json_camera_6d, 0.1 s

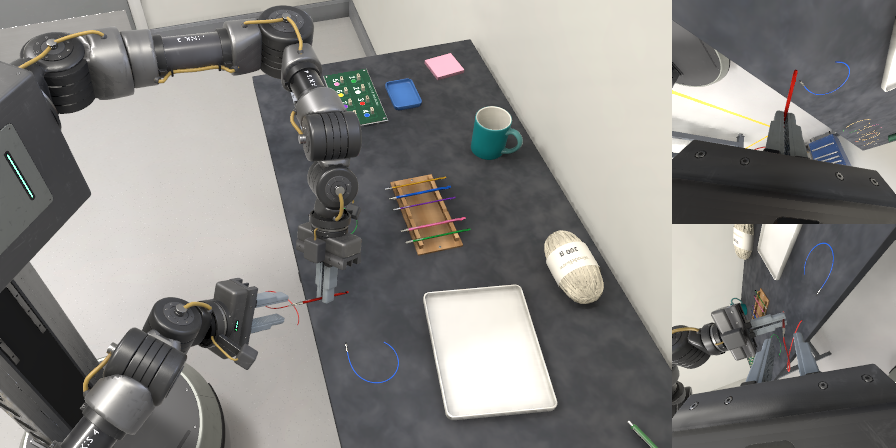R -96 138 1066, 65 -6 75, -19 95 24, 28. L -19 124 1153, -6 93 36, 74 29 -61, 3. Camera 1081, -3 -62 -78
{"right": {"position": [-0.096, 0.138, 1.066], "rotation": [0.732, 0.302, -0.611, -0.192, 0.952, 0.240], "gripper": 0.028}, "left": {"position": [-0.019, 0.124, 1.153], "rotation": [0.673, -0.231, 0.702, 0.737, 0.288, -0.612], "gripper": 0.003}}

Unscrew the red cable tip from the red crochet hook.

{"right": {"position": [-0.085, 0.137, 1.079], "rotation": [0.704, 0.414, -0.577, -0.280, 0.909, 0.310], "gripper": 0.028}, "left": {"position": [-0.019, 0.124, 1.153], "rotation": [0.673, -0.230, 0.702, 0.737, 0.288, -0.612], "gripper": 0.000}}
